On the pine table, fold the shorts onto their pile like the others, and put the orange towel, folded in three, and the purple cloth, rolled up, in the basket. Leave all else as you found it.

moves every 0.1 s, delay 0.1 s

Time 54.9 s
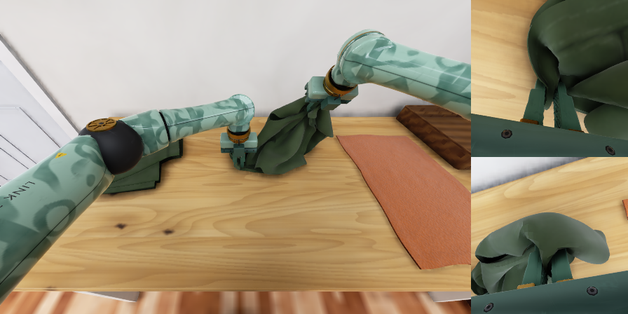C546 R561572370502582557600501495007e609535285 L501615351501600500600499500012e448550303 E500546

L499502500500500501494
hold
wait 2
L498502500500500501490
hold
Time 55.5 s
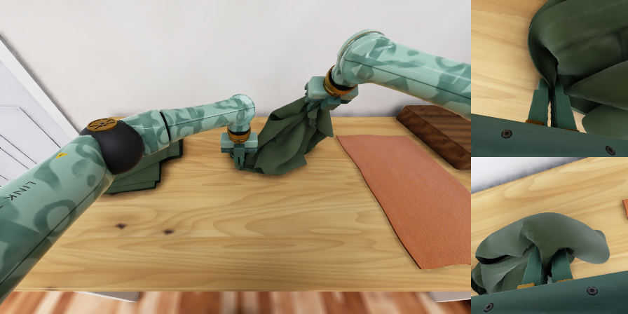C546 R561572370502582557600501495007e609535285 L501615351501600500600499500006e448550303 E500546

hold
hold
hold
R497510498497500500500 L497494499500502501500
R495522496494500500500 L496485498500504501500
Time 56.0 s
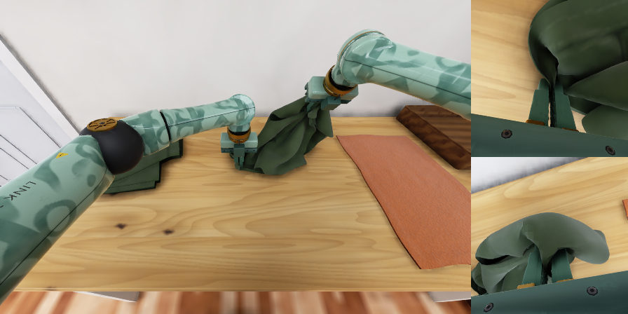C546 R561572370502582557600501495007e609535285 L501615351500600500600500500005e448550303 E500546

R493528496493500500500 L495479498500505500500
R493526495494500500500 L496477497500505500500
R494526495494500500500 L496477497500505500500
R494527495493500500500 L496478497500505500500
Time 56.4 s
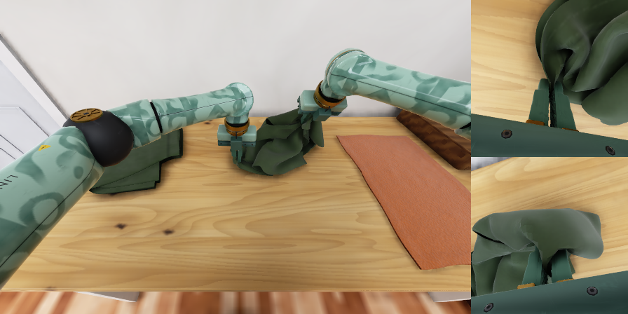C546 R558584368502588548600501496007e607538287 L499607350500600501600500493005e445546304 E500546

R494527495493500500500 L496479498500505500500
R494524495494500500517 L496479498500505500500
R496513496496500500500 L498483498500504500500
R498502497498500500525 L500489498500504501500
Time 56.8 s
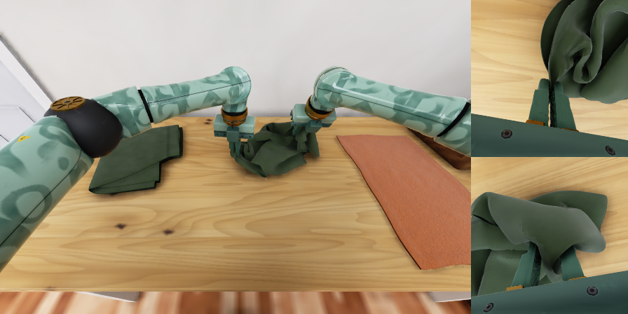C546 R556595367501592540600500496024e603542289 L498598350500600501599500486005e442541304 E500546

R500496497 L500492499
R500495497500500500524 L500491500500502500500
R500495497 L500491499500503500500
R500495498 L500492499
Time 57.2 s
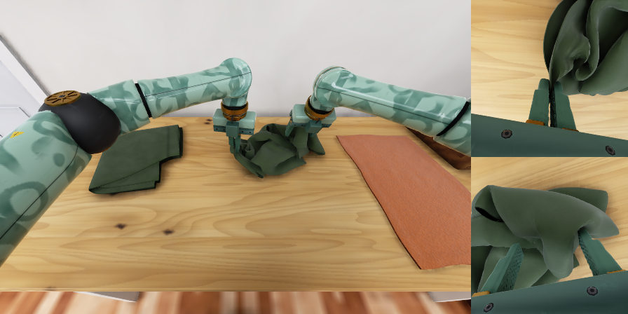C546 R556594366502592539600500496072e603542290 L498595350500600501598500483005e442539304 E500546

L500495499
R500499499
L499499499500501500500
hold
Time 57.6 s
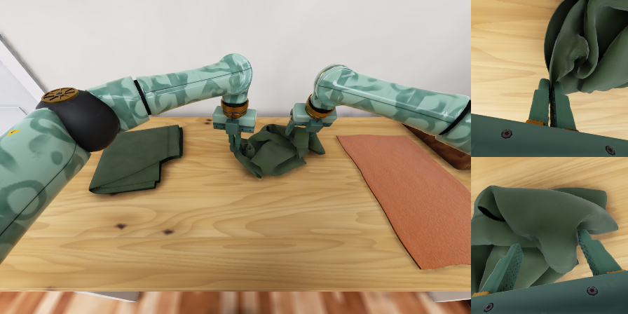C546 R556593365501592539600500496072e604541289 L498593350500600500598500481005e442538304 E500546

hold
hold
R503485490 L500492500502504500500
R506470481 L500483501504509500500
R507462476 L500478500505512500500
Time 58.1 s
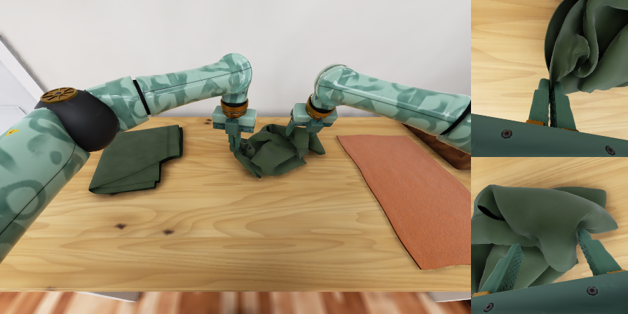C546 R556591364502592539600500496072e605540288 L498592349500600501598500479005e442538304 E500546

R507463476 L500479500505512501500
R507465477e514478486 L499480501504511501500
R508466477500500500500 L499479501504511501500
R509475479501498500500 L499475500506513502500
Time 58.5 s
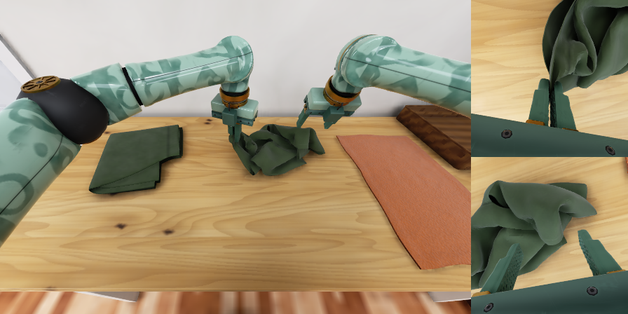C546 R559576355501592539600500496072e611532283 L498584350500600508593503462005e440534304 E500546

R511487481501495500503 L499472501507514503500
R512494482501494500500 L498470502508515504500
R512494482502494500500 L498470503508515505500
R512494482502494500500 L497470502508515505500
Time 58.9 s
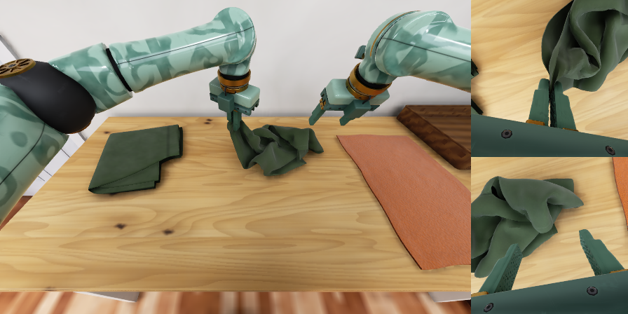C546 R564569347499591541600501501075e618529276 L497572351499598517583511445004e438528303 E500546

R512494482502494500503 L498470502508515505500
R512494482502495500500 L498470502508515505500
R512494482502495500500 L498470502507514504500
R512495482501494500500 L498470502507514504500
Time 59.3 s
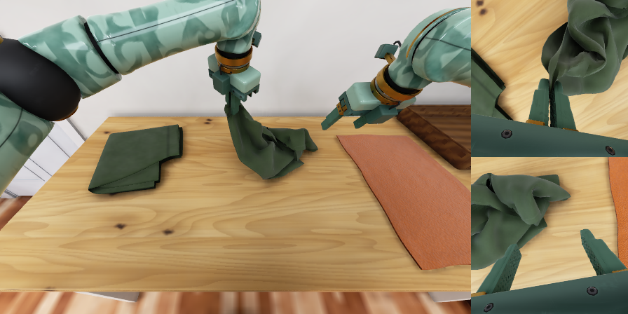C546 R569566339495590544600501510078e624531267 L497560352497596529568523430004e437522302 E500546

R512495483501494500503 L498470502508515504500
R512494483502494500500 L499470502508515505500
R512494482502494500500 L498469502508515505500
R512494482502495500500 L499469502508515504500
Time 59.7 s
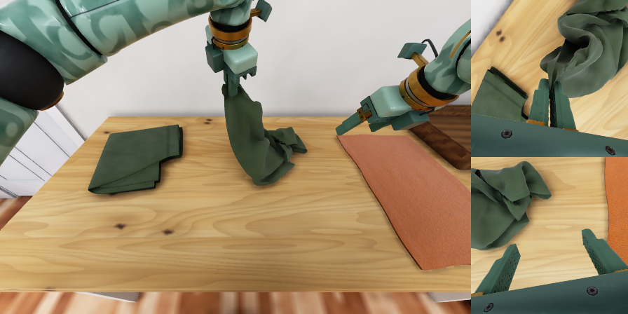C546 R574564332491589545598501518081e630532258 L496548353499592539550535421004e435518301 E500546

R511494483502495500503 L499469502508514504500
R506495488504495501500 L499463502510510504500
R501495492505495502500 L500457503512507505500
R499496494506495503500 L500453503512505505500
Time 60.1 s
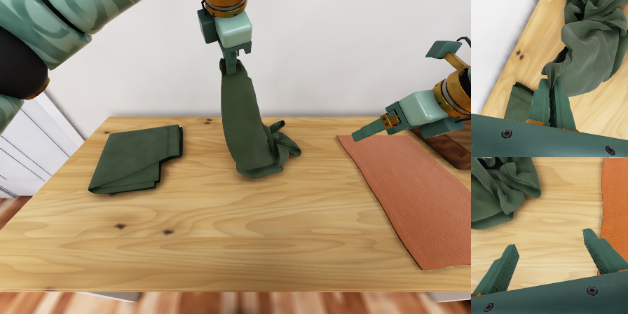C546 R578562326487587548597500526084e634534248 L496534354502587550532547418004e434514299 E500546

R498496494506495503500 L500453503512504504500
R498496494506495503500 L500453503513504504500
R498495495506495502500 L500453503513504504500
R499495495507495502500 L500452502513504504500
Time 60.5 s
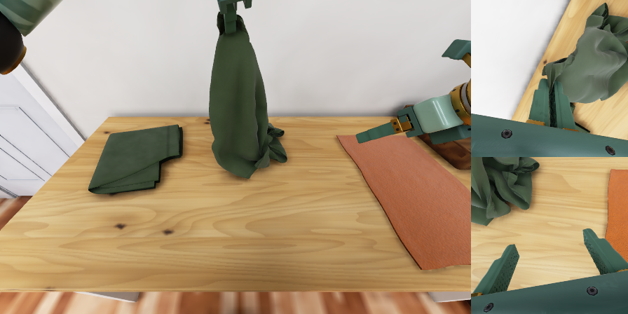C546 R577560323480581554594502533084e636536242 L496515356500577564523562425004e437506296 E500546

R499495494507495503503 L500452503513504504500
R498495494506495503500 L500452502513504504500
R498495494506495503500 L500452502513504504500
R498495494506495503500 L500452502513505504500
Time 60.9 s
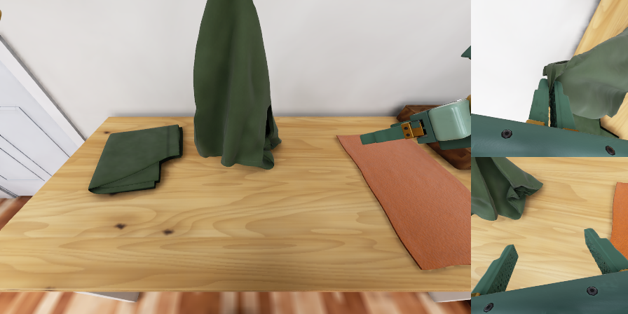C546 R577559321473575560592502540087e637538235 L496495357500565576514575436004e440499292 E500546

R499495494507495503500 L501451502513505505500
R498495494506495503500 L501451502513504504500
R498496494506495503500 L501452502514504504500
R498496494506495503500 L501452502514504504500
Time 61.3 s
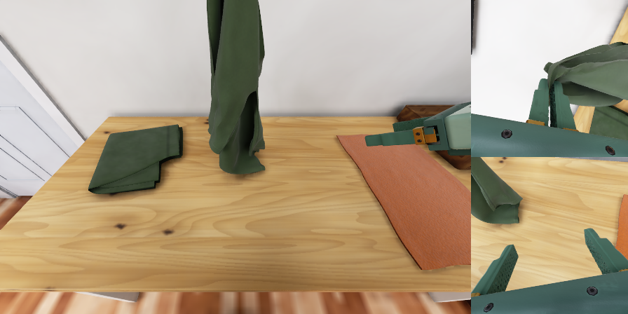C546 R576557319465568564588501547087e638539228 L496475359502551586505586449004e445493288 E500546

R498496494506495502500 L501455502512504504500
R499496496504497501500 L501470500508503503500
L500488499504501501500
hold
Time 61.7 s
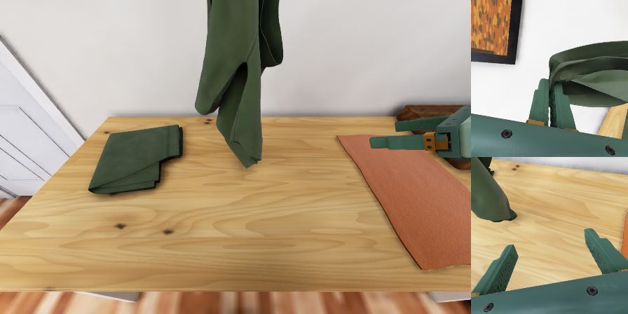C546 R575555317459562567585500552087e638540223 L496458360504537593498593463004e450489283 E500546

hold
hold
E500492
E500469
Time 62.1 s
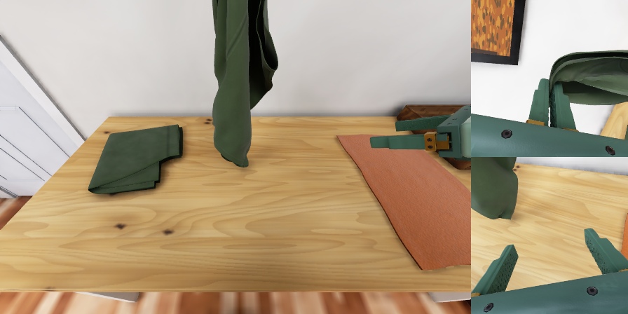C546 R575555317459562567585500552087e638540222 L496458360504536593498593464004e449489283 E500546

E500438
E500414
E500410
E500429
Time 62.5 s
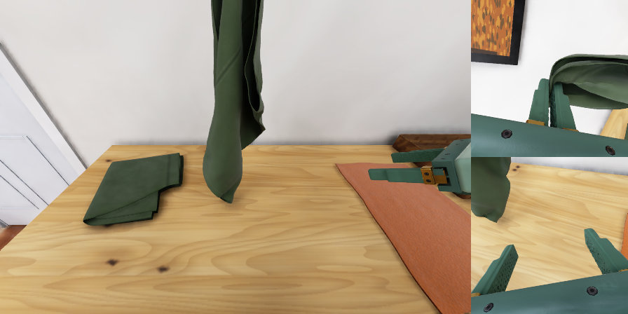C535 R575559316459562567585500552087e638544221 L496462358504537593498593463004e449493281 E500534

hold
hold
hold
hold
